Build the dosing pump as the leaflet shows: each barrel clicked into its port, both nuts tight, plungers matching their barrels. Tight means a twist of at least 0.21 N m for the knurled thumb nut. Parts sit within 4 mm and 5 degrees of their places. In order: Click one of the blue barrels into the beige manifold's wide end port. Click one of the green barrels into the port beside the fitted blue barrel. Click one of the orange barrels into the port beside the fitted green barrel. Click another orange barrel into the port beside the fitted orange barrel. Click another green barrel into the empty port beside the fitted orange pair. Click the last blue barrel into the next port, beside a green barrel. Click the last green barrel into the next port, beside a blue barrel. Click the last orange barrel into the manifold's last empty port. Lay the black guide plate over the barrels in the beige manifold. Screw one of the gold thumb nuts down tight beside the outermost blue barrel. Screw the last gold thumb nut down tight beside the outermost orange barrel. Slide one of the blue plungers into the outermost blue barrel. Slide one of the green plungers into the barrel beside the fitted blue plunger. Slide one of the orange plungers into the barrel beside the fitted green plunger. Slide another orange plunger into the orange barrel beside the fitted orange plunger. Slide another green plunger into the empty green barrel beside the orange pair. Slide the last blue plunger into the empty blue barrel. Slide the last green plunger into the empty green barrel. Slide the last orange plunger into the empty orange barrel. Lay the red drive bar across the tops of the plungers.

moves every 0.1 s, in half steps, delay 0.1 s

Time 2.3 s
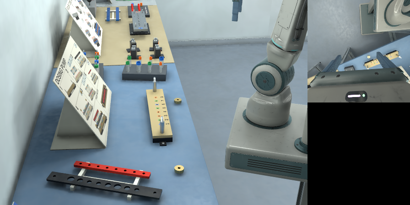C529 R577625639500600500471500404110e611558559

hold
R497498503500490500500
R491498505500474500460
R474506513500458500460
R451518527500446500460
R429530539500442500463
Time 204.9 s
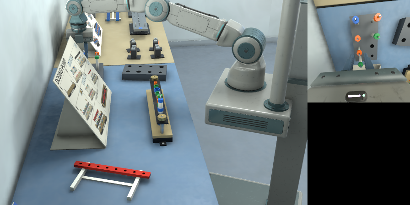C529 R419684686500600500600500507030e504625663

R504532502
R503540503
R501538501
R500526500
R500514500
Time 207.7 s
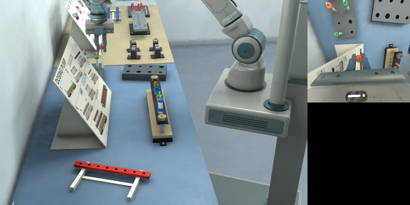C529 R447666656500600500600500507017e530581653

R576492415
R576494415
R578492416
R578492416
R576492415499500499500
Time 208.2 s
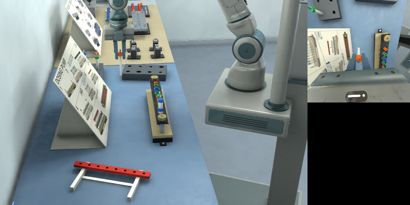C529 R468664633500600500600500507017e546568643

R576494415
R578494416
R579496415
R576498415499500499500
R573500418
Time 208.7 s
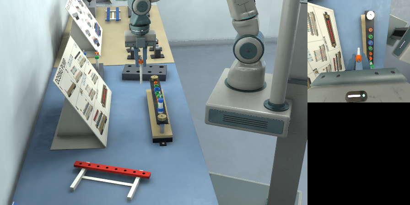C529 R489663610500600500600500507017e561561634

R562504431
R547508451
R525510474
R507510490
R500506497
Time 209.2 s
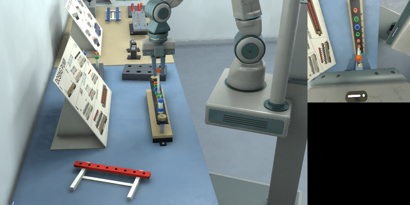C529 R503665594500600500600500507017e568559629

hold
hold
hold
hold
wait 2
R501514501
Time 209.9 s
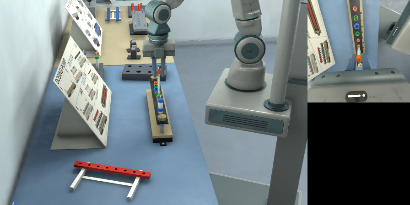C529 R503665594500600500600500507017e567559629

R501526501
R501530501
R500530500
R500540500
R500552500
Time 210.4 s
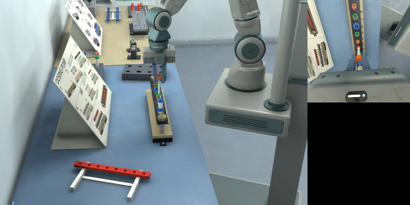C529 R503672594500600500600500507017e563560629

R501558501
R501556501
R501544501
R500526500
R500512500
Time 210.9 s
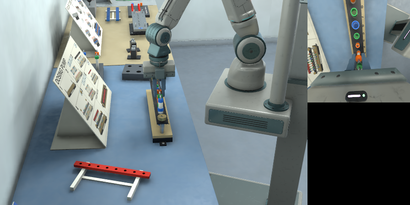C529 R503686594501600499600500507017e553564629

hold
hold
R500504500500500500513
hold
hold
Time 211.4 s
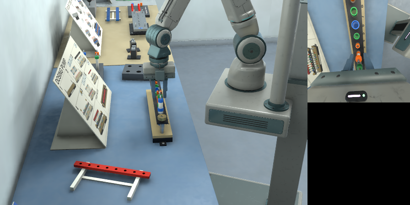C529 R503687594500600500600500507030e552564629

hold
R501488501
R500470500
R496442504
R493414510
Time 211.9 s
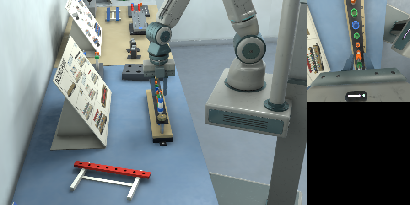C529 R503683594500600500600500507030e554563629

R476416528500506500500
R454444554497514500500
R435476577494520500500
R431494587496522501500
R429502588497524503500
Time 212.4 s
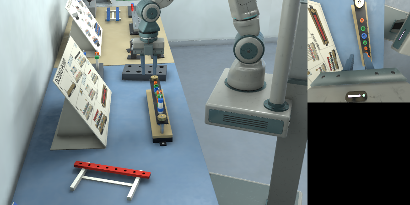C529 R492668607500600497600500496030e562561632

R428506587497524503500
R428506587494522503500
R429506588494522503500
R429504588497522503500
R428504587497522503500
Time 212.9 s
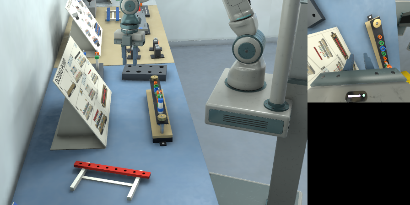C529 R473669630497600493597501475030e551565641

R428504587497522503500
R429506588497522503500
R428506587496522504500
R428506587496520504500
R428504587497518503500
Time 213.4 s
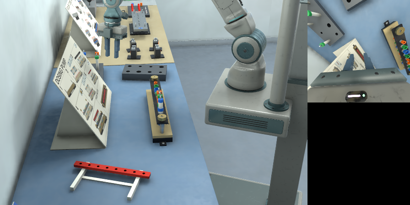C529 R454670654493599490590502456030e538574652

R428506587497516503500
R428508587497516503500
R429510585497516503500
R428512584497518503500
R428516584497520503500
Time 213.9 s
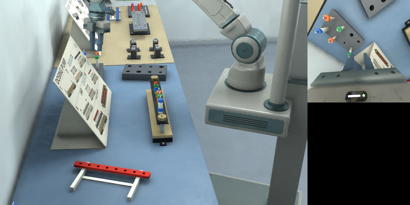C529 R434671677490599488582501442030e524590663

R431524581497524503500
R435532571496526504500
R446538559496526504500
R466542537497516503500
R484540515
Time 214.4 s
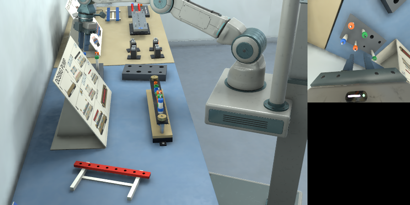C529 R418679697485598486567500425030e509619671

R494526503
R499514501
hold
hold
hold
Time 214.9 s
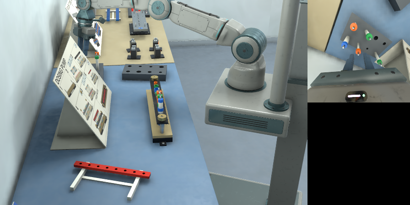C529 R417685698484598486566500425030e507625672

hold
R499516501
R500532503
R500540503
R501536501
R500526500
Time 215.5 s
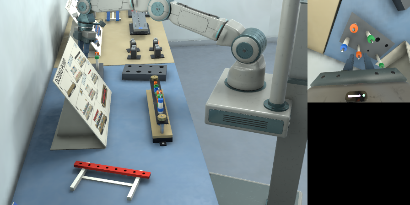C529 R417690698484598486566500425030e507627672

R500514500
R500504500
hold
hold
R500500500500500500470
hold
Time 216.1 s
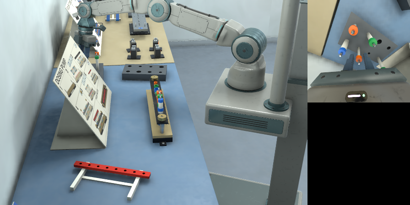C529 R417694698484598486566500425030e507628673

hold
hold
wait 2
R500482500
R500460500
R500428497
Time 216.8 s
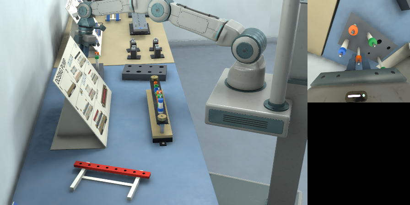C529 R417693698484598486566500425017e507628673

R504406493
R516400482500496500500
R531410468500492500500
R545444452500488500500
R557476438499482499500
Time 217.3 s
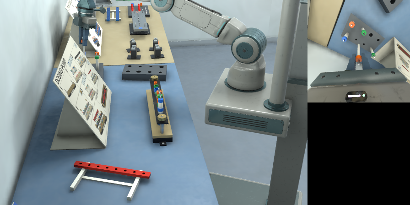C529 R420670695484598486568500427017e511614670

R566492430499480499500
R570494423499478499500
R575494419499478499500
R573494418499478499500
R573494418499478499500
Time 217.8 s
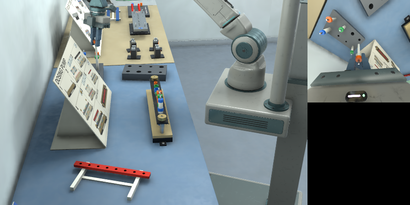C529 R437666675487598483581500441017e527588664

R573494418499478499500
R573492418500478500500
R573492418500476500500
R573492418499476499500
R573494418499478499500
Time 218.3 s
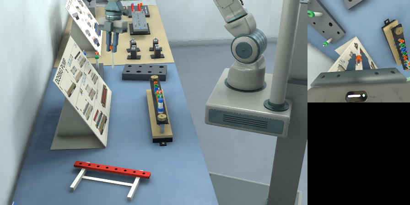C529 R457665652491598481591501459017e542573655

R572494416499480499500
R572492416499484499500
R572492416499486499500
R573494418500486500500
R572496419500484500500
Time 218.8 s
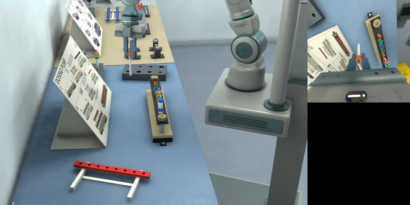C529 R477664629495598480597500476017e556564645

R571496417499482499500
R571498417499480499500
R572500419500476500500
R560504433500474500500
R543508452499474499500
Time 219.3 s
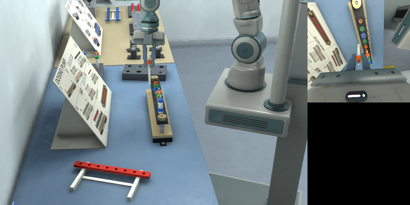C529 R496663607498598480600500494017e569559635

R524510472499482499500
R509510489
R501506499500498500500
hold
hold
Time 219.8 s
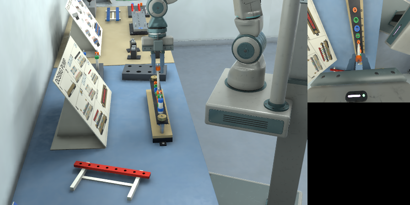C529 R502666600502598480600500507017e570559633

R500500500
hold
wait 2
R501512499
R501526499500500503500
R501530499
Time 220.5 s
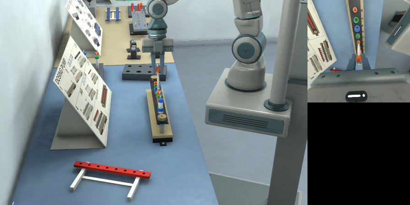C529 R502667600501598479600500507017e570559634

R503530500
R501540501
R500552500
R500558500
R501556501
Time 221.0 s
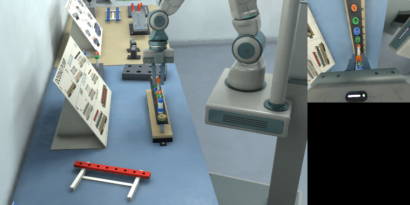C529 R502679600500598479600501507017e562561636

R501542501
R500526500
R500512500
hold
hold
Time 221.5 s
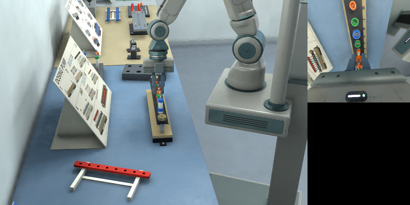C529 R502686600500598479600501507017e554563638

R501504501500502500513
hold
hold
hold
R500488500
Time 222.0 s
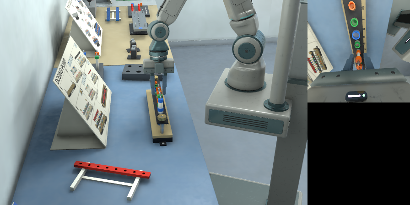C529 R502687600500598479600501506030e554564638

R500470500
R499442501
R496414504
R481404515
R462416533503500500500
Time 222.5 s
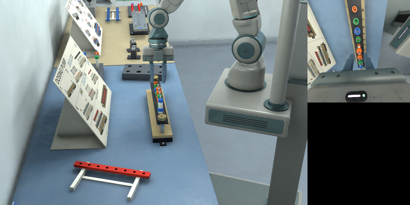C529 R502673601500598480600502506030e564560636

R439442552504498499500
R423470567507498499500
R415488576507500499500
R415492576506500500500
R415492576506500500500
